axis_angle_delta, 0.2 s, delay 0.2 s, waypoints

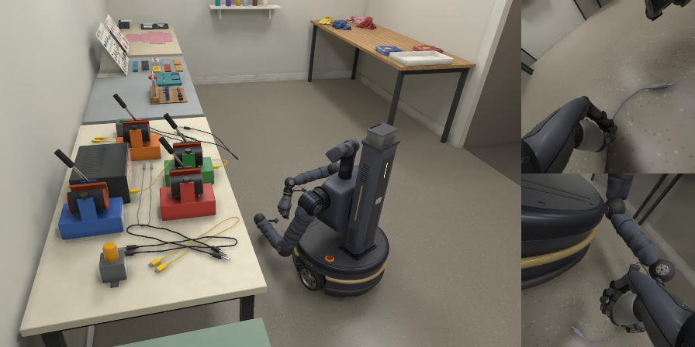R 403 43 171, -10 -4 -99, -43 90 0, 0, tips 17 44 123, 24 55 125, 6 50 124, -10 42 60, -21 41 54. L 493 142 26, -7 -7 -99, -71 70 0, 0, tips 15 -41 124, 24 -50 126, 6 -50 125, -10 -40 63, -21 -40 57. Base. Camera -997 1495 1711, 65 -56 -52, -64 -77 4

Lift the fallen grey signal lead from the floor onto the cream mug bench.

right position: 0.8 -1.2 -5.3; rotation: 0.13 0.08 -0.99 5.2; gripper: 2.3; thumb: -0.2 -1.5 0.1; index: 0.0 1.2 0.0; middle: 0.1 1.7 0.1; ring: 0.0 0.0 0.2; little: 0.1 -0.2 0.4
left position: 0.2 0.2 0.1; rotation: -0.14 -0.08 0.99 3.0; gripper: 4.3; thumb: 0.0 2.4 0.0; index: 0.0 -2.6 0.1; middle: 0.0 -2.8 0.1; ring: 0.0 0.0 0.2; little: 0.0 0.0 0.2
base: 0.0 0.0 0.0
